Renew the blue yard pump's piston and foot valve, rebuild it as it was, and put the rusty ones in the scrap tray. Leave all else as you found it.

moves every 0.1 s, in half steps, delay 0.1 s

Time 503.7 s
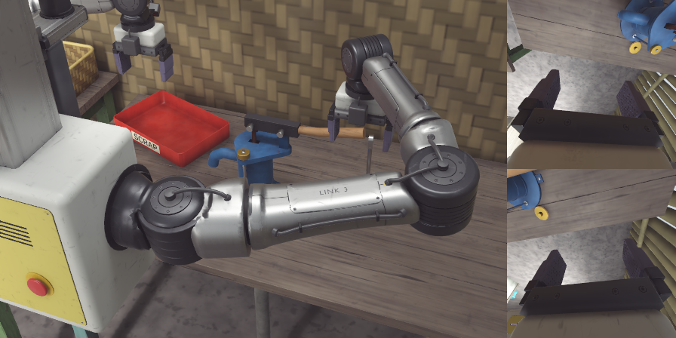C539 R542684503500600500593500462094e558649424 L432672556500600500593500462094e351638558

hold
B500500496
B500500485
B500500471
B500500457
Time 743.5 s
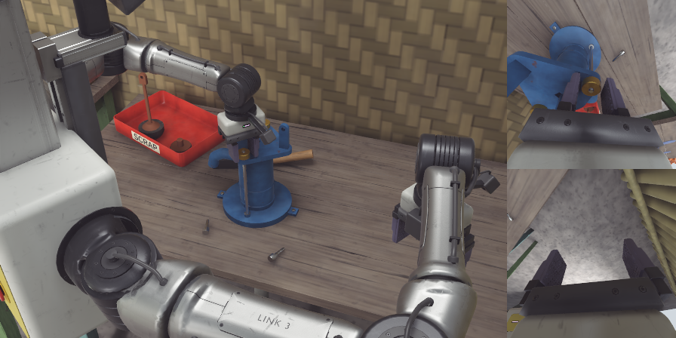C539 R558684426500600500562500421094e532650350 L483720543500600500414500450037e408666575

L500500500500394500500
L500500500500394500500e500500500
L501500501500396500500
L501500501500402500482
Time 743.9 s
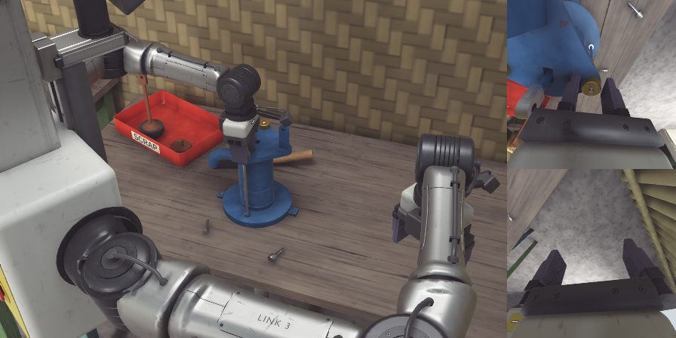C539 R558684426500600500562500421094e532650350 L483720543500600500477500403037e408667575

L500500500500440500500
L500500500500480500500
hold
L500500500
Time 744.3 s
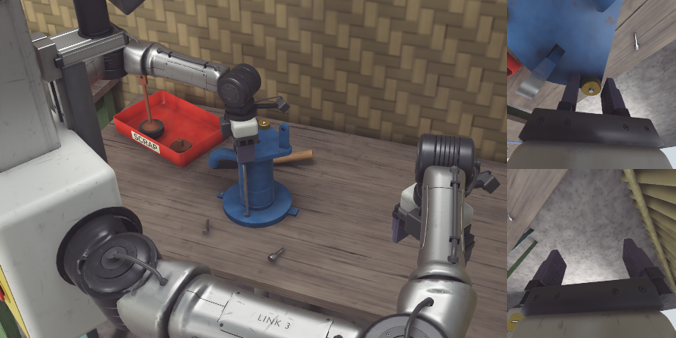C539 R558684426500600500562500421094e532650350 L483720543500600500523500403036e408668575

L500500500500500500500
hold
hold
L500500500500544500500
L500500500500588500500e499490501
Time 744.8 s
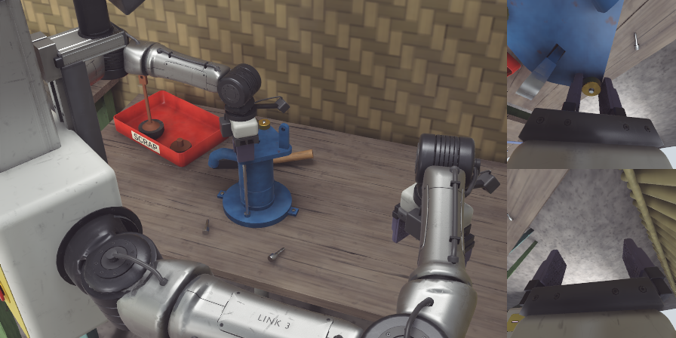C539 R558684426500600500562500421094e532650350 L483720543500600500523500403029e408668575

L500500500500602500500
L500500500500604500500
L500500500500606500500
L500500500500606500500
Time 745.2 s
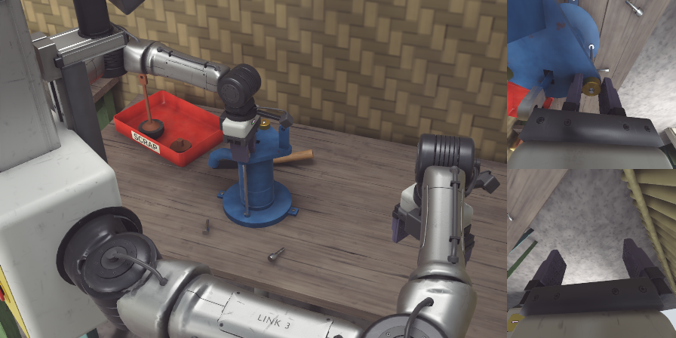C539 R558684426500600500562500421094e532650350 L483720543500600500454500411029e408667575

L500500500500604500500e503488500
L500500500500604500500
L500500500500606500500
L500500500500606500500
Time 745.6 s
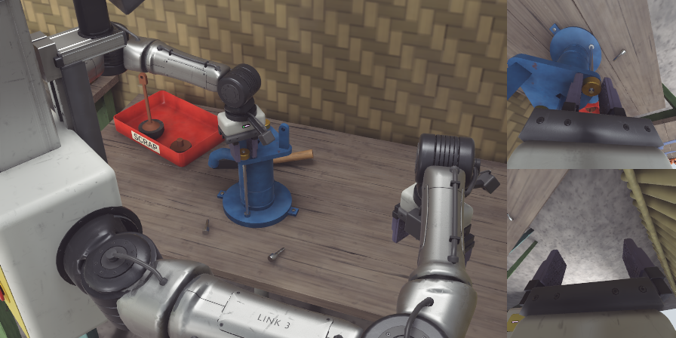C539 R558684426500600500562500421094e532650350 L483720543500600500404500471029e408665575

L500500500500606500500
L500500500500606500500e503488500
L500500500500606500500
L500500500500606500500
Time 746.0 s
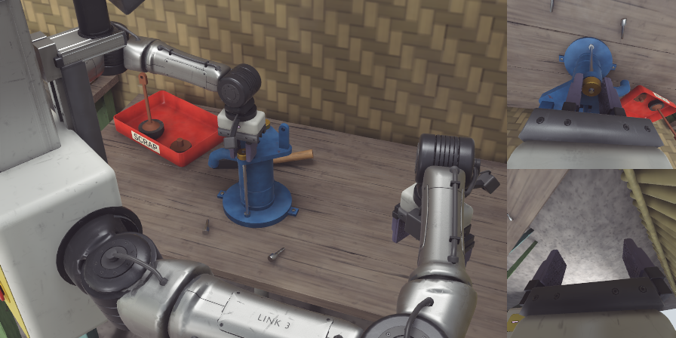C539 R558684426500600500562500421094e532650350 L483720543500600499412500548029e408665575

L500500500500608500500
L500500500500600500500
L500500500500562500500
L500500500500524500500
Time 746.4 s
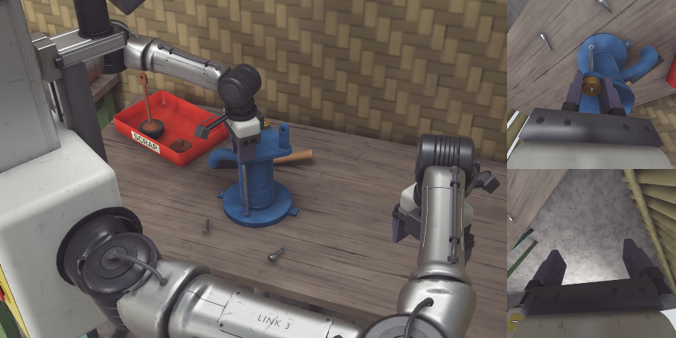C539 R558684426500600500562500421094e532650350 L483720543499600500470500595030e409664575

hold
hold
L500500500500502500516
hold
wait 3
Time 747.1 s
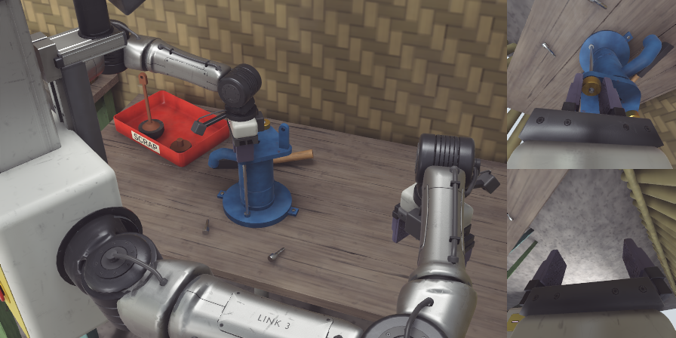C539 R558684426500600500562500421094e532650350 L483720543499600500479500598029e409664575

hold
hold
hold
L500488500
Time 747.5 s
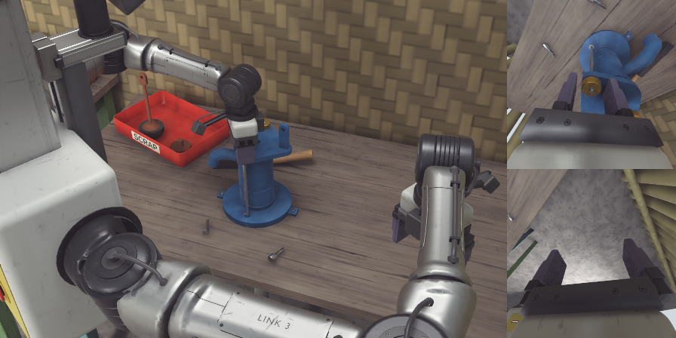C539 R558684426500600500562500421094e532650350 L483720543499600500480500598045e409664575

L500474500500498500500
L499454501500488500500e499470501
L499436504500472500507
L498422517500448500500
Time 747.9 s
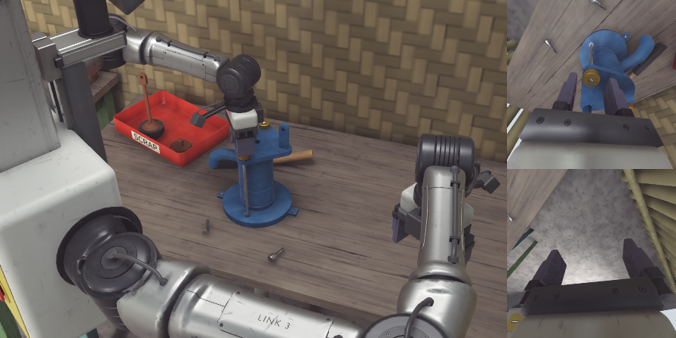C539 R558684426500600500562500421094e532650350 L483712543500600500473500596045e408661576

L493418532500426500500
L488432556500412500500
L484456582500408500500e462472509
L479484599500410500500
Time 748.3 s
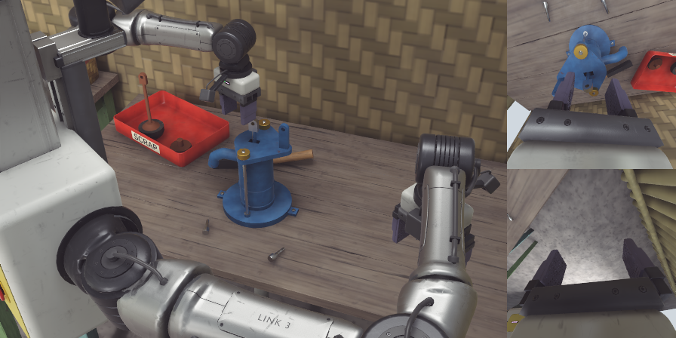C539 R558684426500600500562500421094e532650350 L481697553500600500425500566052e404654577

L478504609500412500500
L477528610500414500500
L478546606501416501500
L480568595501414501500
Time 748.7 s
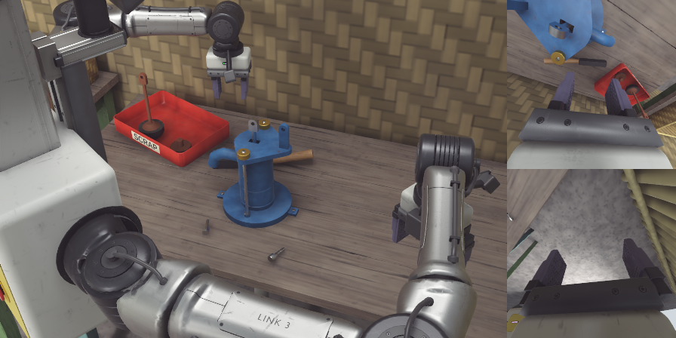C539 R558684426500600500562500421094e532650350 L476699576500600499400500505052e395653579

L485586580500410500500e489532503
L488600562500410500500e497534500
L490608547503412500500
L494616534503412500500
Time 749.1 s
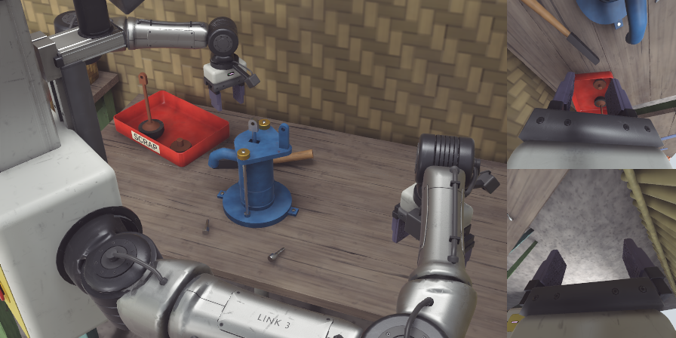C539 R558684426500600500562500421094e532650350 L472719593500600499420499441052e392661579

L497616524501416499500
L500616516500422500500
L499608510500430500500e519550488
L499592504501442499500e518540489
